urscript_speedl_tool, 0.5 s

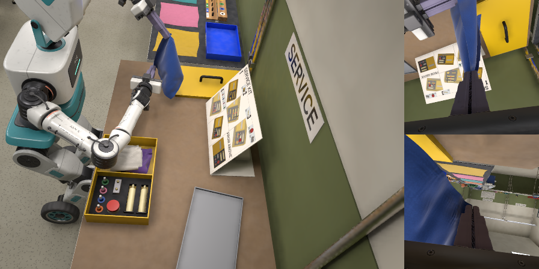R -103 978 1175, 10 18 98, -99 0 10, 2. L -48 772 1153, 65 74 -16, 24 0 97, 2. Base. Camera 1131, 10 77 63, 99 -13 0

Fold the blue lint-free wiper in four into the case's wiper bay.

speedl(in_tool([0.000, -0.007, 0.001, 0.00, 0.00, 0.00]), a=5) # right
rq_move(255) # right
speedl(in_tool([0.000, 0.000, 0.000, 0.00, 0.00, 0.00]), a=5) # left
rq_move(255) # left
set_base([0.000, 0.000, 0.000])
